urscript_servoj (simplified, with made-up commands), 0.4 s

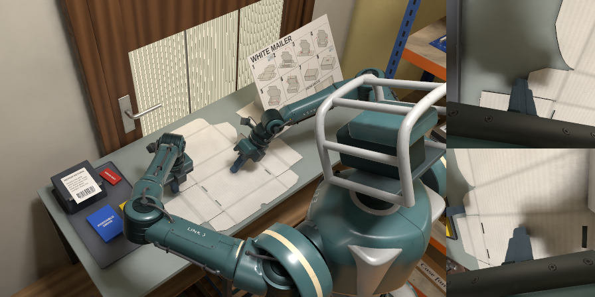R joints 94 34 -112 99 -85 37 -121, 493 -31 17, 19 52 -83, 11 -85 -51, 0. L joints 92 31 -105 81 91 -74 49, 547 165 13, 8 -1 -100, 0 -100 1, 0. Torso joints 392. Base. Camera -205 578 1059, 54 -44 -72, -62 -78 1
right: servoj([1.6430, 0.5913, -1.9496, 1.7355, -1.4861, 0.6441, -2.1140])
right: rq_move(255)
left: servoj([1.6125, 0.5461, -1.8261, 1.4065, 1.5953, -1.2900, 0.8624])
left: rq_move(255)
set_torso([0.392])
set_base([0.000, 0.000, 0.0000])

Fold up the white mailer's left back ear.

right: servoj([1.6273, 0.5620, -1.9905, 1.7029, -1.4820, 0.6222, -2.1219])
right: rq_move(254)
left: servoj([1.5935, 0.5869, -1.7747, 1.4094, 1.6470, -1.2510, 0.8041])
set_torso([0.391])
set_base([0.000, 0.000, 0.0005])
